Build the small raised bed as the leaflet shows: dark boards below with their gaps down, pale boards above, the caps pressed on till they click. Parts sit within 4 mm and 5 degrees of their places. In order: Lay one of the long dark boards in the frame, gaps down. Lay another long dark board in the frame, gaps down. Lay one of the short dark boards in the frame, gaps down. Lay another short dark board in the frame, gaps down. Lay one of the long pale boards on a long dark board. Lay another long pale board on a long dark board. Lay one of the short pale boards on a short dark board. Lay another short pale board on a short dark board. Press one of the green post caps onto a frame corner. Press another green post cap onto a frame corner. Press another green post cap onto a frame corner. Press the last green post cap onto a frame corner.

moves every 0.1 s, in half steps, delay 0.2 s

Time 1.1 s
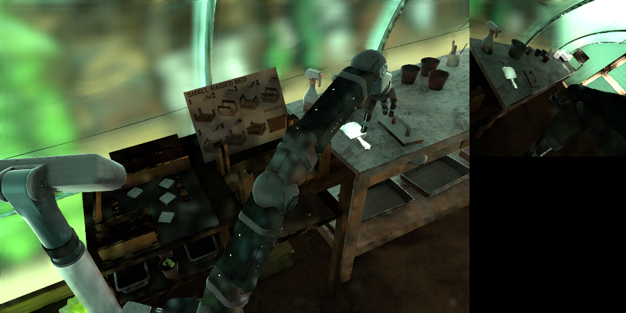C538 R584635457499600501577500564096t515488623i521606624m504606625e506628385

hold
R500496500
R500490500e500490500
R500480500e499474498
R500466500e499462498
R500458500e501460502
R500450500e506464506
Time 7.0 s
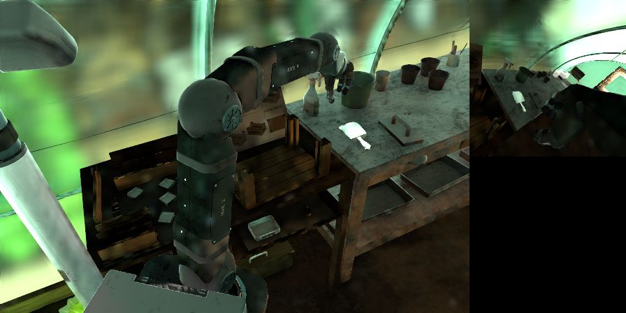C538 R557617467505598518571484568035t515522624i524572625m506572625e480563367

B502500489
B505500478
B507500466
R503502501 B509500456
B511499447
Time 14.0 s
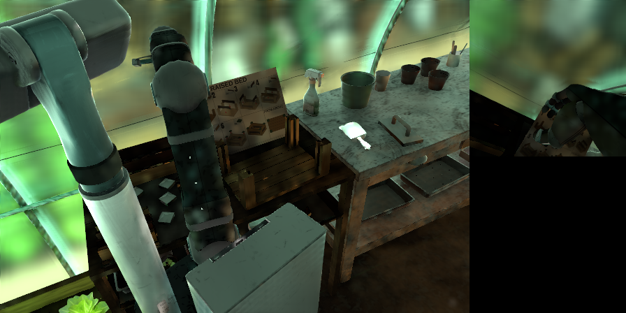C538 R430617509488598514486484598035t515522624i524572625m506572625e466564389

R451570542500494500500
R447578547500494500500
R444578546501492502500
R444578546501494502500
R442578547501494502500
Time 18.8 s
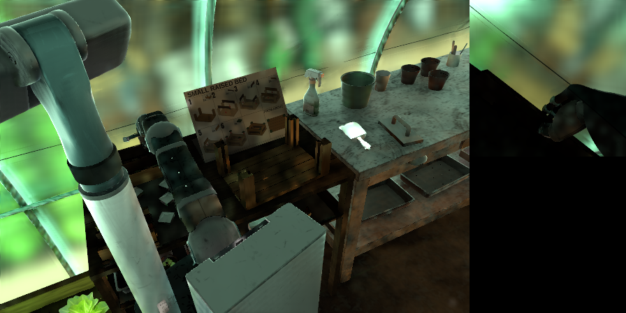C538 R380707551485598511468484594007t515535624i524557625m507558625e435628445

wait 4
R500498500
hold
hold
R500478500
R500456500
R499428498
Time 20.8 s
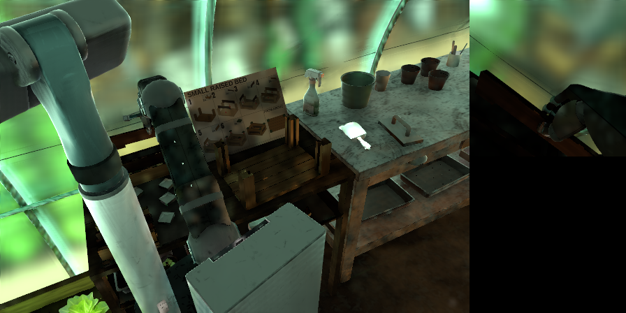C538 R400672527487599509473488596007t515535624i524557625m506558625e448586425

R565464427493506497500
R565466430494506499500
R561468434494508499500
R547474447494506499500
R534482463494504499500
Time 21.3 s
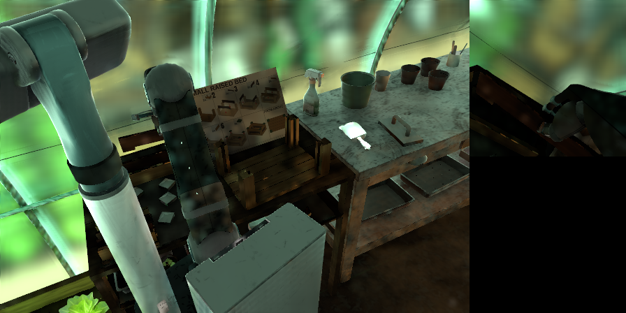C538 R417663509488599506479492597007t515535624i524557625m506558625e457571407

R520492483
hold
hold
hold
hold
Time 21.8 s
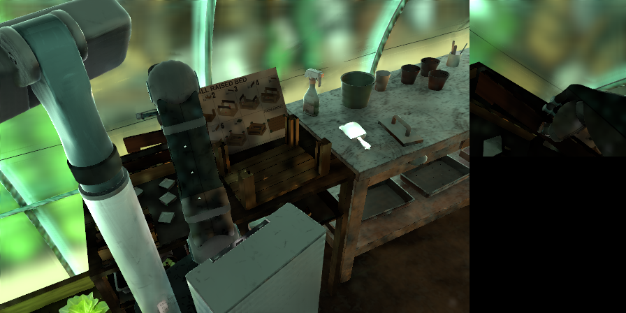C538 R420662505489599504480494598007t515535624i524557625m506558625e460569402

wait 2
B499500502
B496500508
B491500516
R501498497 B486500525
R500498496 B481499533
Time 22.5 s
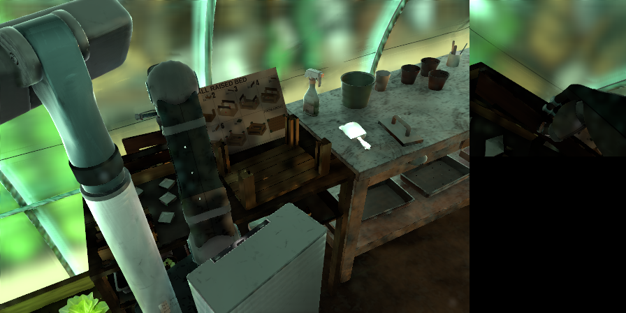C538 R417662502489599504477494597007t515535624i524557625m506558625e460569401

B477499541
R499498498 B473499547
B469499553
B465498560
B462498567
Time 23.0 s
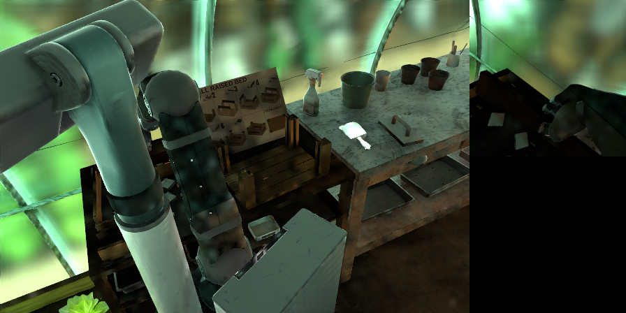C538 R403662478488599502461494592007t515535624i524557625m506558625e462569387

R501498497 B459497571
B456497575
B455497578
B454496580
R498500501 B452496583
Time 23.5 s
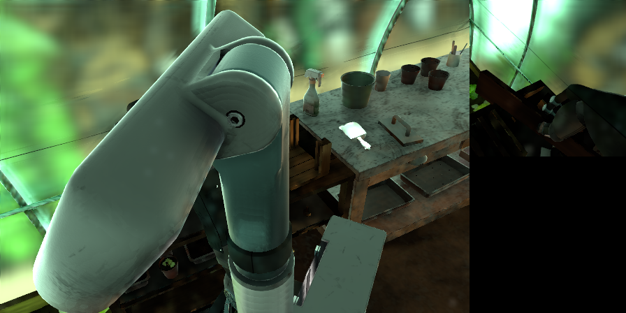C538 R390662441488599499440494580007t515535624i524557625m506558625e470569366

B451496583
B451496583
B452496582
B454496579
B455496578
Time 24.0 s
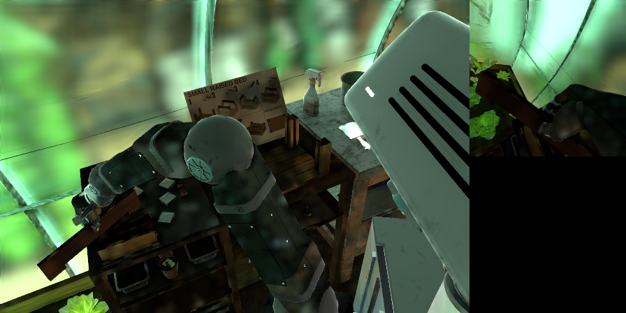C538 R388662386489599495416494554007t515535624i524557625m506558625e487569345

B457497574
B459497569
B462497566
Ri498490496 B465497560
B469498552
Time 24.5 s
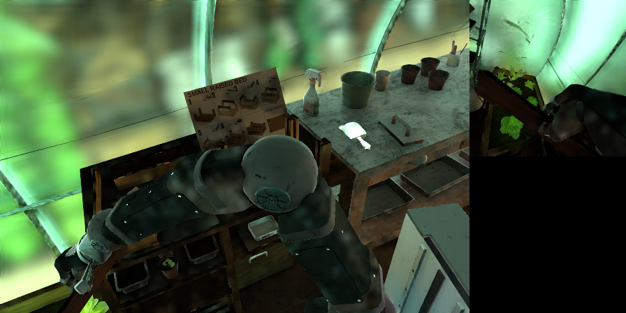C538 R398662349491599492406494532007t515535624i524557625m506558625e507569332

R499500503 B473498545
B477498539
B481499532
B486499524
R498500501 B491499517
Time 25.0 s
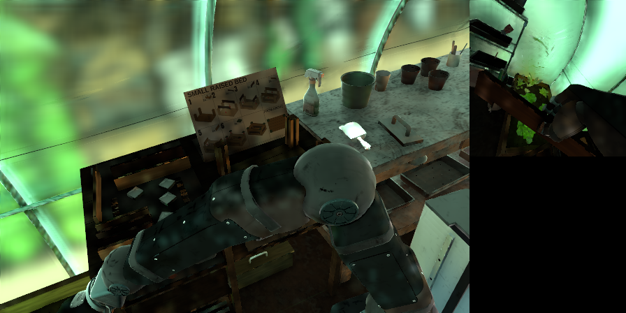C538 R410662326492599491402494516007t514535624i524556625m506558625e520569326

R498500501 B495499509
R498500501 B495499500
B489499488
B479500473
R504496502 B468501456
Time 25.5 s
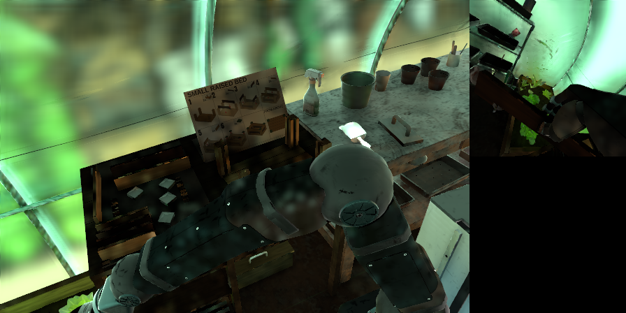C538 R415662326493599491401494515007t514535624i524556625m506558625e525569327

R505496504 B458502442
R502498503 B451503433
B445504425
B441504420
R503498501 B438505418
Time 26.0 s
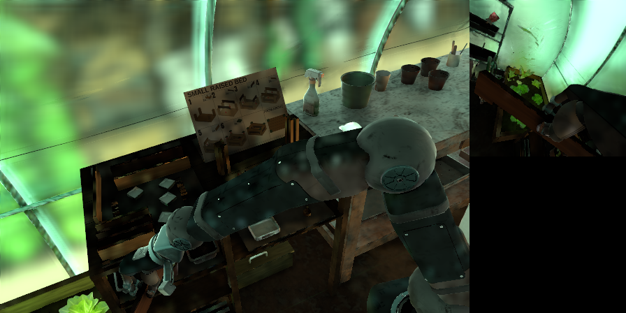C538 R442662366491599493407494536007t514535624i524556625m506558625e547569342

B439505418
R500500500500500500500 B440505421
B444505428
B450504436
R499498498 B458503448
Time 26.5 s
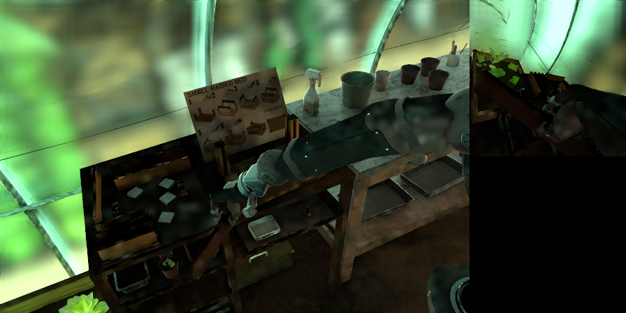C538 R484662404489599496419494559007t514535624i524556625m506558625e582569355

B467503459
B476502471
R498500501 B487502486
R496500498
hold
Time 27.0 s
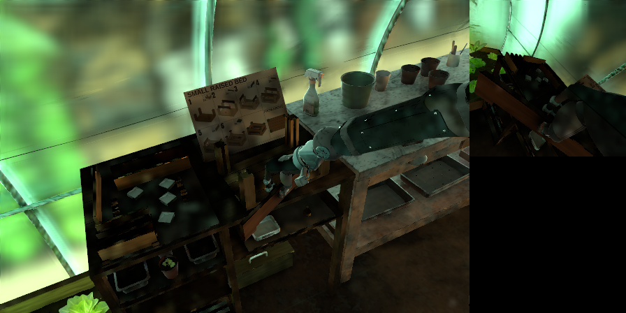C538 R511661420488599497428494569007t514535624i524556625m506558625e601569357

R498502501
hold
hold
hold
R504500521500504500500 B500500500
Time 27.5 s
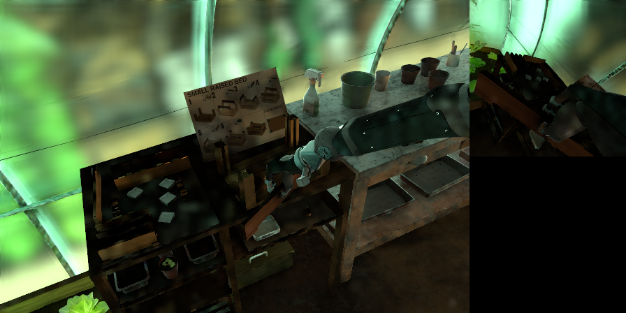C538 R510662419489599497428494569007t514535624i524556625m506558625e601569357

R512500547500510500500
R517500574501514502500
R521502595501518502500
R525500605501520502500
R526502606501518502500
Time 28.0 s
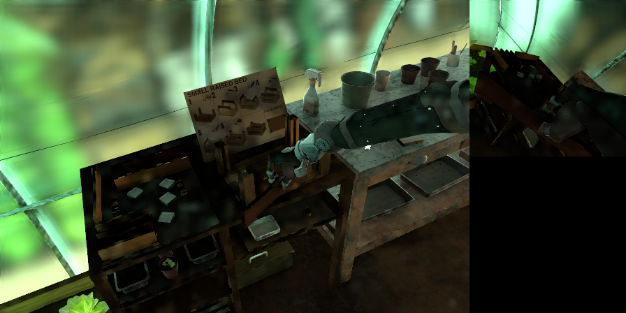C538 R513662433488599498435493576007t514535624i524556625m506558625e599571363

R527502608502518503500
R527502608502518503500
R527502608502518503500
R527504608501516502500
R527508605501514502500
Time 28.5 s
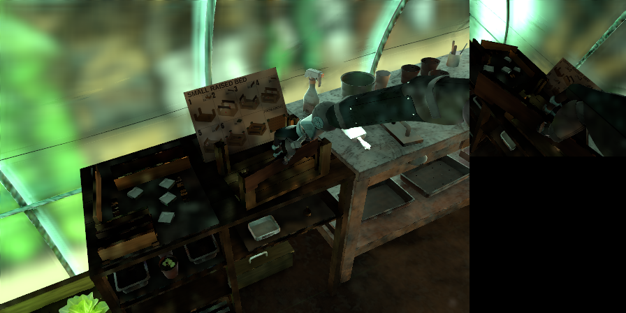C538 R519663465485599501450492586007t514535624i524556625m506558625e596578376

R526514599502514503500
R520520575504510502500
R512524547503506501500
R505516520
R504506507
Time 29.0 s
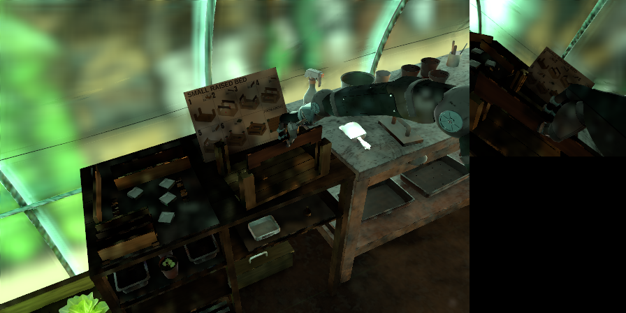C538 R523667484484599503458491590007t514535624i524556625m506558625e594589388

hold
hold
R500498500
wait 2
R501502502498502501500
R499504503496504500500
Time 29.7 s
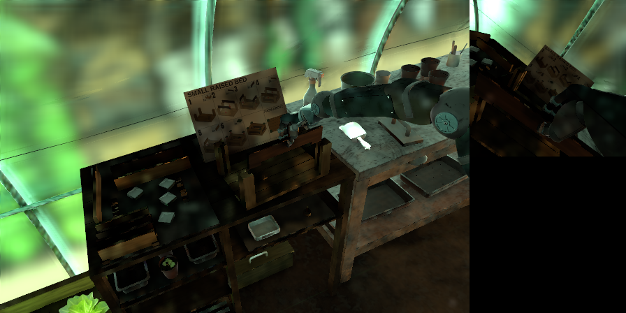C538 R524668484484599503458490590007t514535624i524556625m506558625e594589389

R499510503496504500500
R501514502496502500500
R503516501
R503516501t504517494
R501516502500500500500
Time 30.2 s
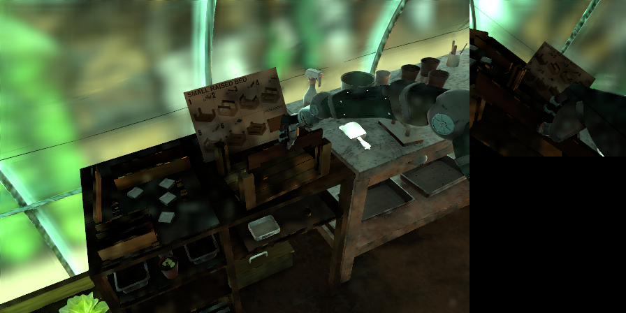C538 R524671485484599500461493592007t514535624i524556625m506558625e593591390

R500518500
R500518500
R500518500
hold
hold
